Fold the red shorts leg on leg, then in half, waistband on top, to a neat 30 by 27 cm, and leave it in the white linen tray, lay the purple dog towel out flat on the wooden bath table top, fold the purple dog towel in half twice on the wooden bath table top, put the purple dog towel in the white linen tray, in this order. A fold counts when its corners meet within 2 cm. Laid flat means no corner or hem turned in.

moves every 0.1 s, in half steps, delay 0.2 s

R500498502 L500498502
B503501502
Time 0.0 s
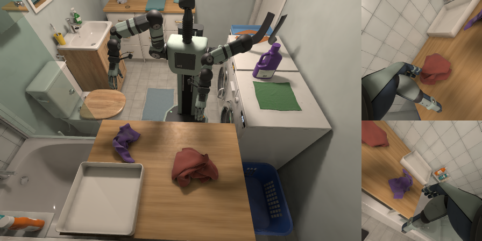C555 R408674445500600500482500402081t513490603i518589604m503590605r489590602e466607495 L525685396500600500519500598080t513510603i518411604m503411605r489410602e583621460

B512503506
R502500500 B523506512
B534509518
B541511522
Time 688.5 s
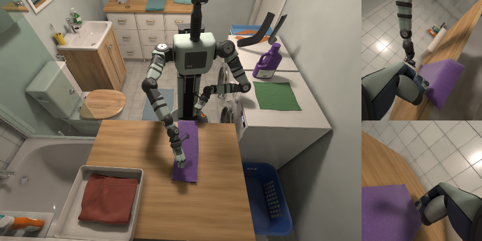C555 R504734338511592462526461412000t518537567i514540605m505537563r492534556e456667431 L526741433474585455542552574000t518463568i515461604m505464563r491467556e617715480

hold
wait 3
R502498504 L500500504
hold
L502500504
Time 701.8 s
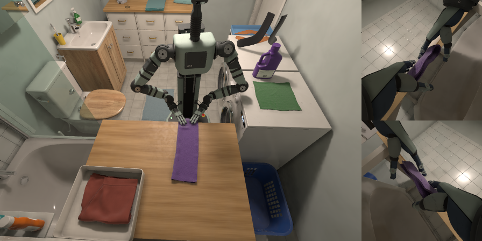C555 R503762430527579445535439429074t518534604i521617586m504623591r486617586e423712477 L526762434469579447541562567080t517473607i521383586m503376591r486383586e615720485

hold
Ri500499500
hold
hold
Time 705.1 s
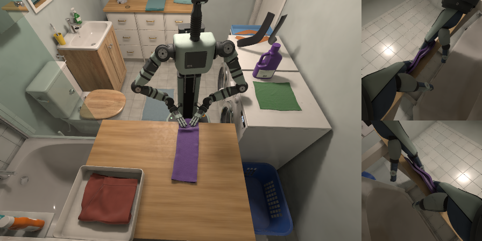C555 R503763426528578444535438430075t518534604i522618585m504625590r487619585e424712475 L525763430468578447541562567080t517473607i522383585m503376590r486382586e614719483

R502494502 L504494498
R502492502 L504492500
R502490502 L504490500e503500506
R502490502 L502490500e504502504
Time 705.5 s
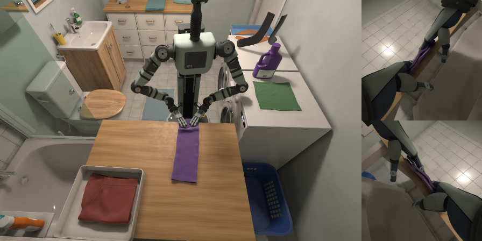C555 R503762427527579445535438430074t518534604i521617586m504624590r486618586e423712475 L526762430468579447541561568080t517472607i522384587m503376591r486382586e615719483

R502492502 L500490502
R500494498 L500490498
R500496496 L500492496
R501496494 L500494496
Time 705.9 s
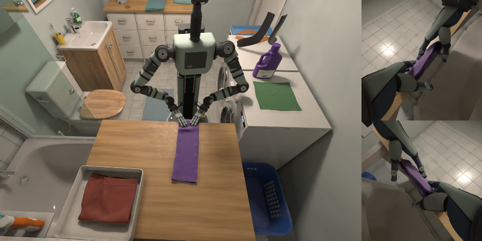C555 R503761427527579445535439429073t518534604i521616587m504624591r486617586e423711475 L526761429468579448541561568079t517472607i521384587m503376591r486382586e616718483

R501498494 L501494494
R500498496
R500498496 L500498498
L500498498
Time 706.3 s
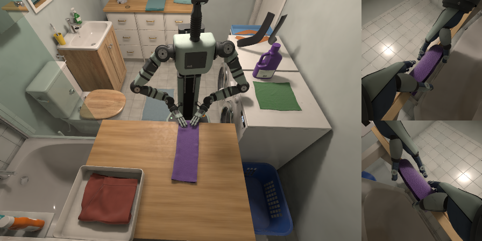C555 R503760425527579445535439429073t518534604i521616587m504624591r486617586e423711474 L526760428468579448541561568079t517472607i521384587m503376591r486382586e616718482

hold
hold
hold
hold
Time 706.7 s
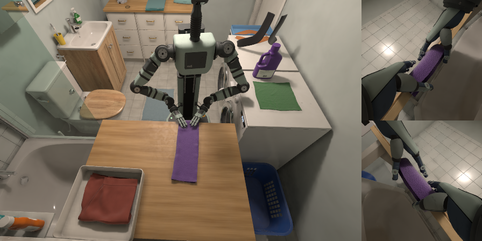C555 R503760424527579445535439429073t518534604i521616587m504624591r486617586e423711474 L526759427468579448541561568079t517472607i521384587m503376591r486382586e616718482

L502498502
R500498500 L502496502
R500496500 L500494500
R500492500 L500492500
R502492502 L500492500
R502492502 L500492500
R502492502 L500492502
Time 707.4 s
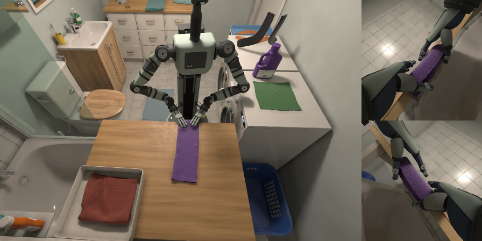C555 R503759424527579445535439429073t518534604i521616587m504624591r486617586e422710473 L526758427468579448541561568079t517472607i521384587m503376591r486382586e616717482

R500492504 L502492504
R499490506 L501490506
R501490506e495498508 L501490506
R501492506 L499492506
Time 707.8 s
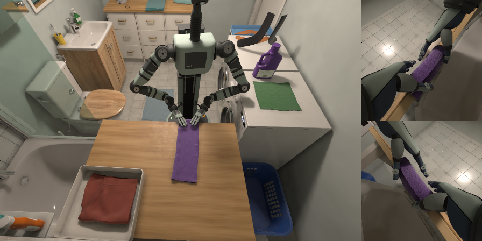C555 R503758424527579445535439429074t518533604i521616587m504624591r486617586e422709473 L526757427469579448541561568079t517472607i521384587m503376591r486382586e617717481

R501492508 L499492508
R501492506 L499492508
R501492506 L501492506
R499492506 L501492506
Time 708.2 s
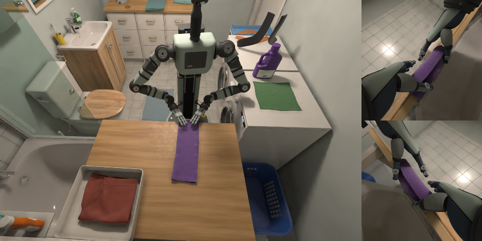C555 R503756426527579445535439429074t518533604i521616587m504624591r486617586e421709475 L526755428469579448541561568079t517472607i521384587m503376591r486382586e617716482

R499492508 L501492506
R501492508 L501492506
R501492506 L501492506
R502492504 L499492506
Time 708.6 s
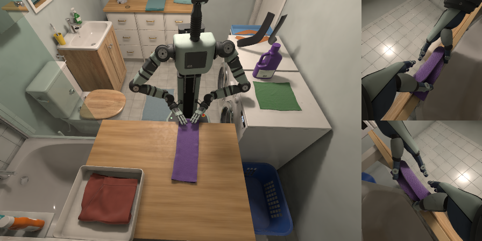C555 R503754427527579445535439429074t518533604i521616587m504624591r486617586e421709475 L526753429468579448541561568079t517472607i521384587m503376591r486382586e617716482

R500492504 L499492506
R499492506 L501492506
R501490506 L501492506
R501490506 L502490504
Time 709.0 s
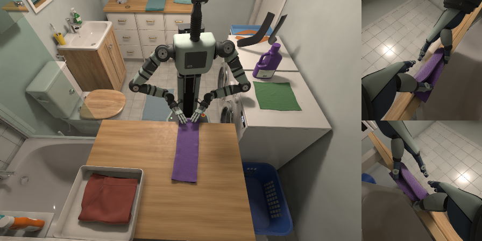C555 R503753427527579445535439429074t518533604i521616587m504624591r486617586e420709475 L526752430468579448541561568079t517472607i521384587m503376591r486382586e618716482

R500490504 L500490504
R502492502 L500490504
R502492502 L500490502
R502490502 L502492502
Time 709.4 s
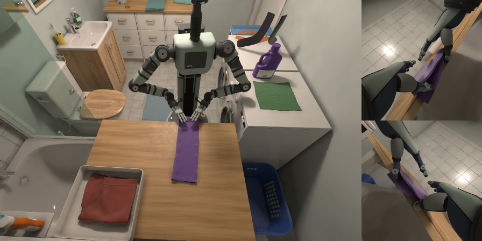C555 R503751428527579445535439429074t518533604i521616587m504624591r486617586e420708475 L526750431468579448541561568079t517472607i521384587m503376591r486382586e618716482

R500490502 L502492502
R500490502 L500490502
R500490502 L500490502
R500490502 L500490502
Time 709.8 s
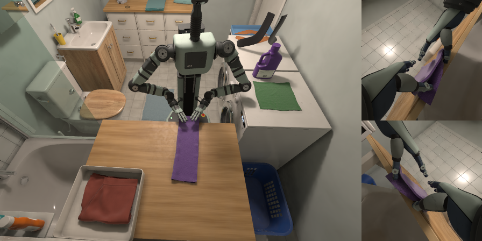C555 R503749428527579445535439429074t518533604i521616587m504624591r486617586e420708475 L526748431469579448541561568079t517472607i521384587m503376591r486382586e618715482

R500492502 L500492500
R502494502 L500494500
L500496502
hold
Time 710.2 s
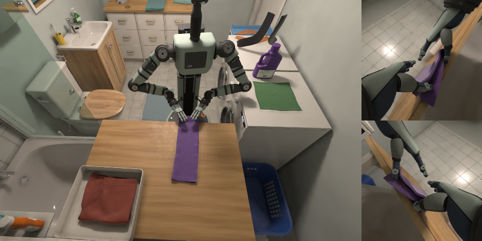C555 R503747428527579445535439429074t518533604i521616587m504624591r486617586e419708475 L526746431469579448541561568079t517472607i521384587m503376591r486382586e619715481

R500498502
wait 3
L501498506
R500496500 L501498508
L501498512e499510512
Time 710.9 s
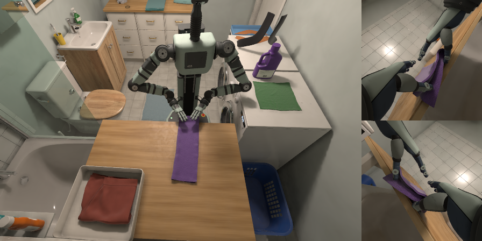C555 R503747428527579445535439429074t518533604i521616587m504624591r486617586e419707475 L526746431469579448541561568079t517472607i521384587m503376591r486382586e619715481

R500496502 L501500514e499510514
R500494500 L502500516
L502500516
R502496500 L500504516
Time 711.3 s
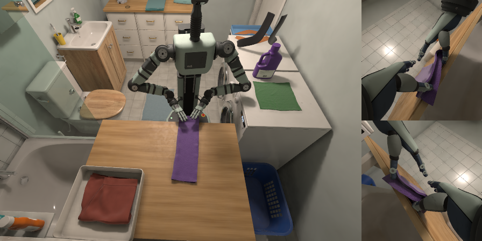C555 R503746428527579445535439429074t518533604i521616587m504624591r486617586e419707475 L526746433469579448541561568079t517472607i521384587m503376591r486382586e619716484

R502496498 L501506514
R500494498 L501508514
R500496498 L501512512
R500498498 L499516510
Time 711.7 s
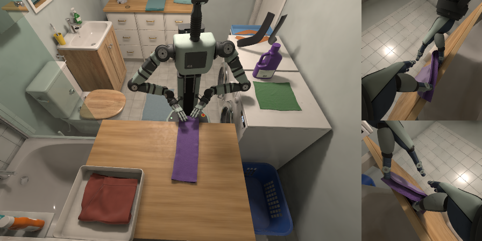C555 R503746427527579445535439429074t518533604i521616587m504624591r486617586e419707475 L526747436469579448541561568079t517472607i521384587m503376591r486382586e619718486

R500498498 L499516508
R500498498 L502516504
R500498498 L502514502
R500498498 L500514500
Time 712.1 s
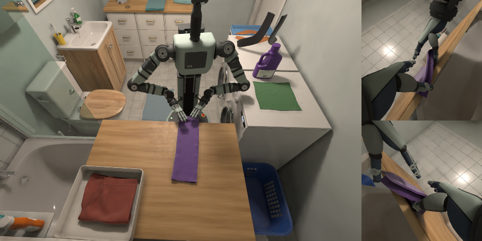C555 R503745426527579445535439429074t518533604i521616587m504624591r486617586e419706474 L526751438469579448541561568079t517472607i521384587m503376591r486382586e618719487

R500500498 L500516502
R500500498 L500516502
L502516502
R502498500 L502514502
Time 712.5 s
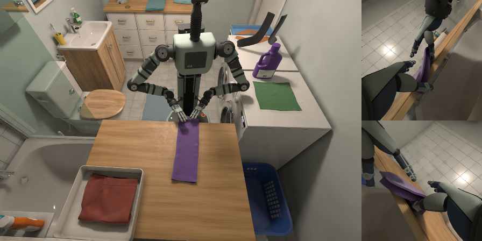C555 R503746426527579445535439429074t518533604i521616587m504624591r486617586e419706474 L526754438469579448541561568079t517472607i521384587m503376591r486382586e617719487

L500512502
L500508502
R500500500 L500506500
hold
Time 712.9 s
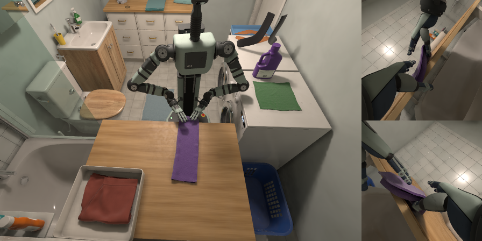C555 R503745425527579445535439429074t518533604i521616587m504624591r486617586e419706473 L526757438469579448541561568079t517472607i521384587m503376591r486382586e617720487

R500498502
L502498502
hold
hold
L500500496
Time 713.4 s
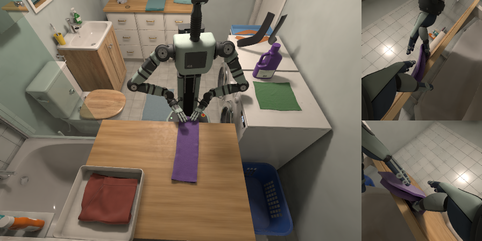C555 R503745425527579445535439429074t518533604i521616587m504624591r486617586e419706473 L526758438468579448541561568079t517472607i521384587m503376591r486382586e617720487

L499500490
L499498486
L500498482
L500500480
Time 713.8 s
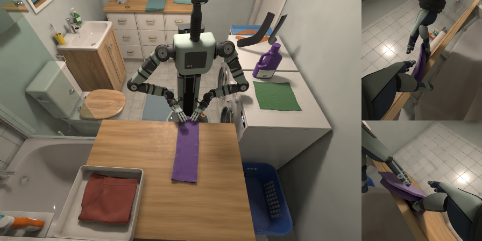C555 R503745425527579445535439429074t518533604i521616587m504624591r486617586e419706473 L526758436468579448541561568079t517472607i521384587m503376591r486382586e617719486

L500500482e498498496
L500500482
L500500482
L500498484
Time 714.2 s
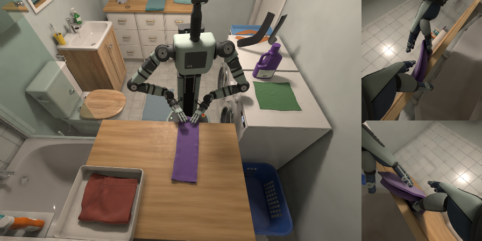C555 R503745425527579445535439429074t518533604i521616587m504624591r486617586e419706473 L526758431468579448541561568079t517472607i521384587m503376591r486382586e616718484

L501498488
hold
hold
hold
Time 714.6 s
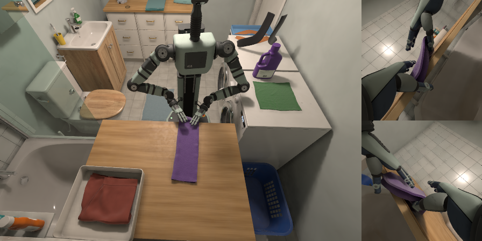C555 R503745425527579445535439429074t518533604i521616587m504624591r486617586e419706473 L526758428468579448541561568079t517472607i521384587m503376591r486382586e616717482

R502500502498498500500 L500500504498500502500
R502500502496498498500 L501500508496500502500
R500500502496500498500 L505498513496500502500
R500500504494500497500 L507498515494500503500
R502500504492498495500 L506498517493500505500
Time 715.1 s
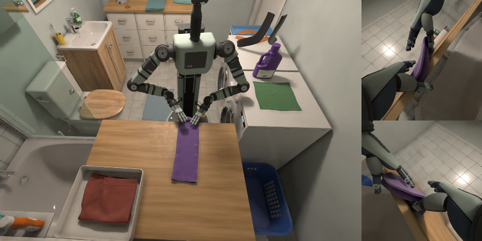C555 R503745425528578444535437431074t518533604i521616587m504624591r486617586e419706474 L526758429468578446540563567079t517472607i521384587m503376591r486382586e616718483

R502500502492498495500 L506498519491500505500
R502502502492500495500 L508498517491500505500
R502502502490500495500 L511500515491500505500
R502502502490498497500 L511498515491500505500
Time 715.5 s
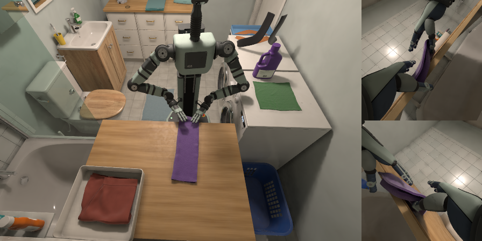C555 R504746425531574440534433434074t518533604i521616587m504624591r486617586e419707474 L527758432465574442538568563079t517472607i521384587m503376591r486382586e617719486

R504502502490498495500 L511498513491500505500
R506502503490496495500 L511498513489500505500
R508502503490496495500 L513496513487498507500
R510502501490496495500 L513494511487500509500
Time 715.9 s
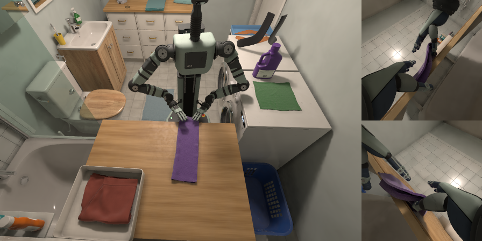C555 R504746425535568436532427440074t518533604i521616587m504624591r486617586e420709475 L530757435462568437535573558079t517472607i521384587m503376591r486382586e618720489

R510504501489496493500 L513496511487500507500
R512504501489496493500e510514505 L511496509489500507500
R514502501490496495500e510514505 L507498507489500507500
R514500499494496497500 L506498505491500505500
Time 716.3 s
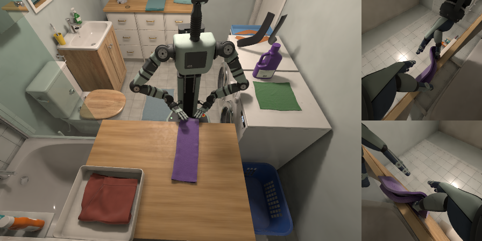C555 R506747425540561432531421447074t518533604i521616587m504624591r486617586e423711475 L532756437459560431531580551079t517472607i521384587m503376591r486382586e618721492

R514502501
R514502501
R516500502
R516498502
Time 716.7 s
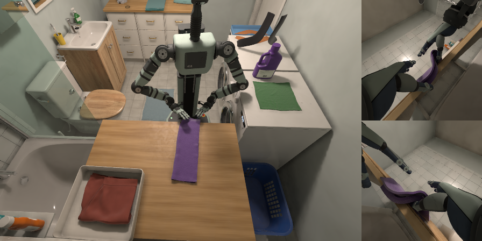C555 R510747425542558431530419450074t518533604i521616587m504624591r486617586e425713475 L533756437457555428528583547079t517472607i521384587m503376591r486382586e618721493

R518500500
R516500500
R514500501
R510500501
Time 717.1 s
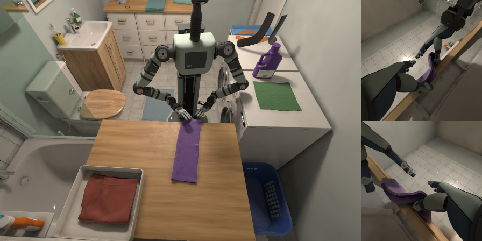C555 R513748425542558431530419450074t518533604i521616587m504624591r486617586e427715474 L533756437457555428528583547079t517472607i521384587m503376591r486382586e618721493

R508498501 L502498502
R504498502
hold
hold
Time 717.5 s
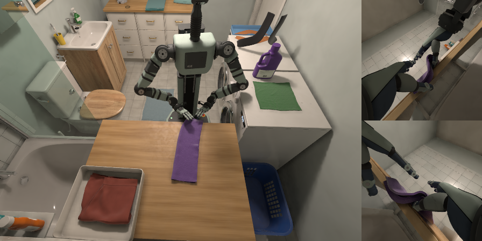C555 R515748425542558431530419450074t518533604i521616587m504624591r486617586e429716474 L533756437457555428528583547079t517472607i521384587m503376591r486382586e618721493

Ri498489509m500488509r501489509
Ri497488510m499483512r502484512
Ri498484511m499482511r502483511
Ri499483509m499481508r501482509
